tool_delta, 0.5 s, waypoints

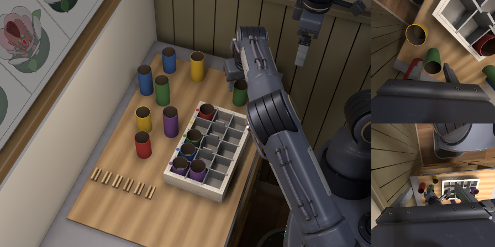R 278 852 834, -1 100 0, -35 0 -94, 110. L 148 1098 909, -3 99 16, -98 0 -20, 53. Base. Camera 1183, -1 82 58, 100 1 0

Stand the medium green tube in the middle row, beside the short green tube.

L500499500500500500480 B500500500
